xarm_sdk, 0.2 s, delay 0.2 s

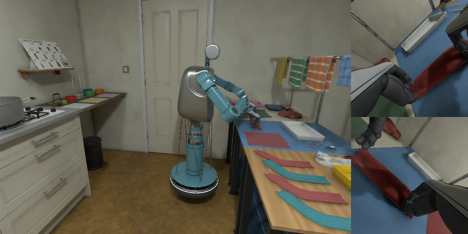R 480 -75 802, -1 0 -100, 100 0 0, 0, tips 13 41 125, 23 46 124, 5 50 126. L 482 109 842, -1 0 -100, -100 0 1, 20, tips 15 -29 125, 21 -64 126, 4 -64 125. Base. Camera 122 -1649 1322, -18 94 -29, 98 18 0
right.set_servo_cartesian([480.0, -75.5, 801.8, -179.7, -0.1, 90.1])
right.set_gripper_position(0)
right.move_thumb(12.8, 40.8, 125.0)
right.move_index(23.5, 46.2, 124.2)
right.move_middle(4.6, 50.2, 125.7)
left.set_servo_cartesian([482.3, 108.9, 842.1, 179.7, -0.1, -89.8])
left.set_gripper_position(176)
left.move_thumb(14.8, -29.3, 124.7)
left.move_index(20.7, -64.2, 125.6)
left.move_middle(3.6, -64.2, 125.1)
base.move(0.0, 0.0, 0.0)

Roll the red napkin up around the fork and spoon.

right.set_servo_cartesian([480.0, -75.5, 801.7, -179.7, -0.1, 90.1])
right.set_gripper_position(2)
right.move_thumb(17.2, 62.5, 116.6)
right.move_index(19.5, 36.5, 119.3)
right.move_middle(4.7, 43.3, 122.1)
left.set_servo_cartesian([488.1, 104.3, 850.8, 179.6, -0.1, -89.8])
left.set_gripper_position(179)
left.move_index(20.8, -64.1, 125.6)
left.move_middle(3.5, -64.3, 125.1)
base.move(0.1, 0.0, 0.0)
